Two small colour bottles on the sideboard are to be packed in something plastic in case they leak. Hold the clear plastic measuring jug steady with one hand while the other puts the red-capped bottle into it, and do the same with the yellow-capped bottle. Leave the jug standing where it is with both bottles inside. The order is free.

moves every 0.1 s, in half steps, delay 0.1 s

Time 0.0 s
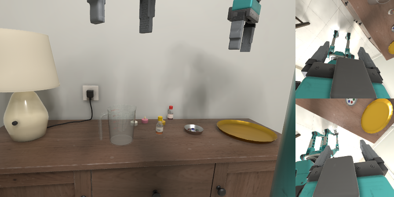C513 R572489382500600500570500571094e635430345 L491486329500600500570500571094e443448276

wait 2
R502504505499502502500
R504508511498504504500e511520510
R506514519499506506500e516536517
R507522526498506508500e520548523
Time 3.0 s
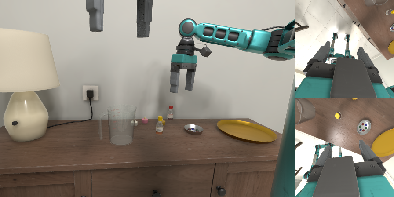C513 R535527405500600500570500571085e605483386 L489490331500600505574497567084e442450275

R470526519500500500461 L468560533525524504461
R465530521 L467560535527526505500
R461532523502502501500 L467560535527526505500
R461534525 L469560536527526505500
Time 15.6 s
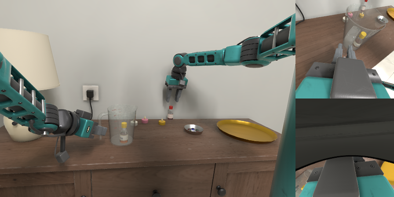C513 R535551460491595530597501526041e588490389 L464562386541547578588500453018e449489287

hold
hold
R499516502
R501532503
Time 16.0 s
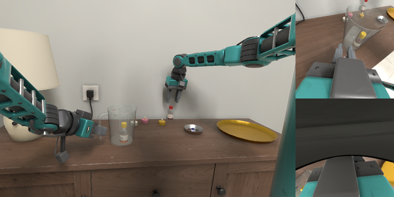C513 R535551460491595530597501526041e588490388 L464562386541547578589500453018e449490287

R500534504
R498528504500500500490
R499524502
R498518504
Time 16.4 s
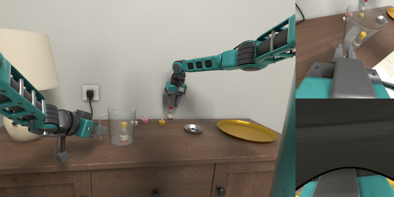C513 R535558460491595529597501526041e586493388 L464562386541547578589500453018e449490287

R499508502
R500502500
R500500500502500501484
hold
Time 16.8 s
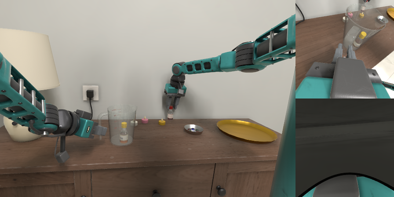C513 R535560461491595530596501526022e584494388 L464562386541547578589500453018e449490287

hold
hold
hold
R502500501500500500495
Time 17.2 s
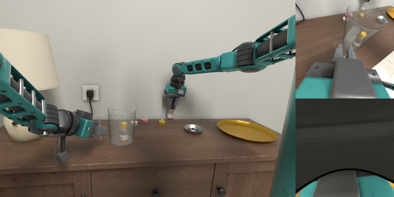C513 R535560461491595530596501526019e585494388 L464562386541547578589500453018e449490287

hold
hold
hold
R500482500
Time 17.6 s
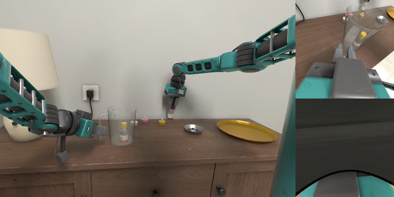C513 R535560461491595530596501526019e585494388 L464562386541547578589500453018e449490287

R501462498
R499436497
R498418495
R490412484
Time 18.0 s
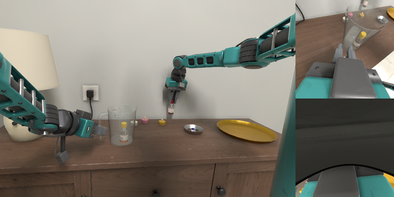C513 R535550461491595530596501526019e587491388 L464562386541547578589500453018e449490287

R477416470
R456434453e502472505
R441454439
R434466431
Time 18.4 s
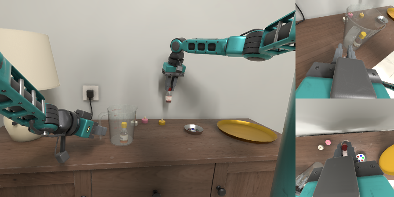C513 R526533451491595530597501526019e590484389 L464562386541547578589500453018e449490287

R434470431
R434470431498500499500
R432470430
R432470430
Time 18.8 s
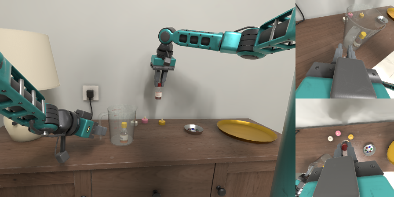C513 R513527437491595530597501526019e586483390 L464562386541547578589500454018e449490287

R432474430
R432480430e449492499
R430488429e448492496
R431498427e443498494
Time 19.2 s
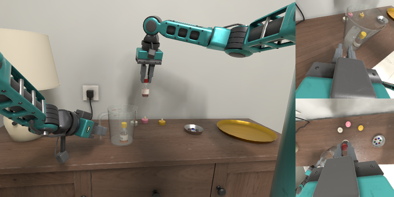C513 R498521422491595530597500526019e575482390 L464562386541547578589500454018e449490287

R431506427
R436508432
R442508437
R457506452
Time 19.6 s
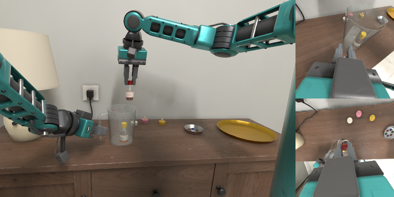C513 R484522406492595530597500526019e562483388 L464562386541547578589500454018e449490287

R471504468
R485502486
hold
hold
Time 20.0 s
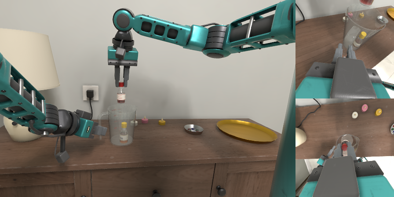C513 R478523400492595530597500526019e556484386 L464562386541547578589500454018e449490287

hold
R500516500
R500536500
R500556500
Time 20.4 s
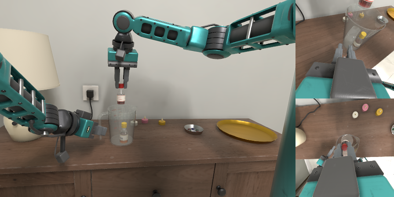C513 R478527400491595530597500526019e556485385 L464562386541547578589500454018e449490287

R500570500e506526496
R500580500e504528496
R500580500
R500578500
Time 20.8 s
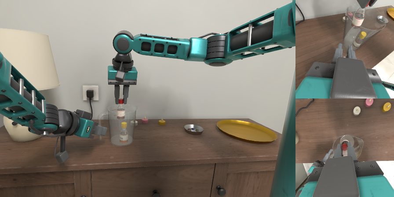C513 R478544400492595530597500526019e556492384 L464562386541547578589500453018e449490287

R498572499
R500556500
R500538500
R500524500
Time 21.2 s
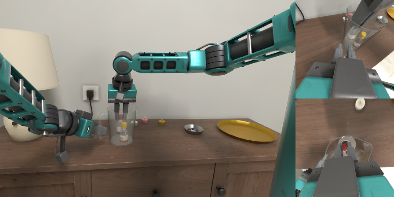C513 R478556400492595530597500526019e556497382 L464562386541547578589500453018e449490287

R501518498
R500510500
R500504500500500500510
R500500500500500500508
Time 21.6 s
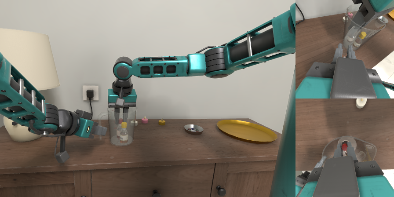C513 R478559400491595530597501526019e556499382 L464562386541547578589500454018e449489287

hold
hold
hold
hold
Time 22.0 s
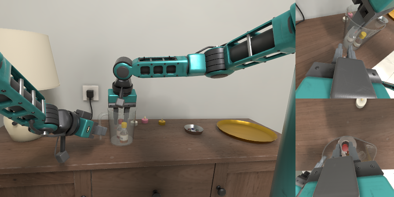C513 R478559400491595530597501526027e556499382 L464562386541547578588500453018e449489287

R500482500
R500462500
R500436500e505468512
R500418500e500458513
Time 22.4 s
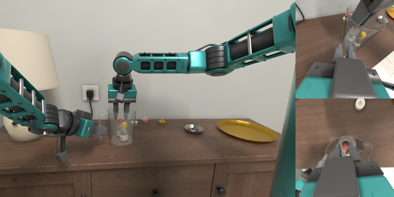C513 R478553400491595530597501526027e556498382 L464562386541547578589500453018e449490287

R502404501
R504400497500500500540 L500500500500500500523
R512406490500500500540
R518416487500500500540
